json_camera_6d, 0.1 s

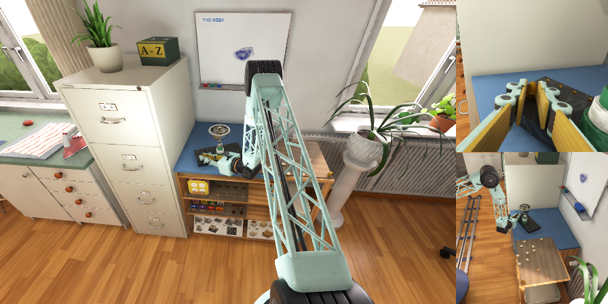R -147 32 1200, -78 -17 60, 59 -50 64, 19. Base. Camera 816, 0 -79 -62
{"arm": {"position": [-0.147, 0.032, 1.200], "rotation": [-0.192, -0.851, -0.488, 0.591, -0.498, 0.635], "gripper": 0.019}, "base": [0.000, 0.000, 0.000]}

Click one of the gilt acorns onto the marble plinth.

{"arm": {"position": [-0.148, 0.032, 1.200], "rotation": [-0.193, -0.850, -0.490, 0.584, -0.501, 0.639], "gripper": 0.034}, "base": [0.000, 0.000, 0.000]}
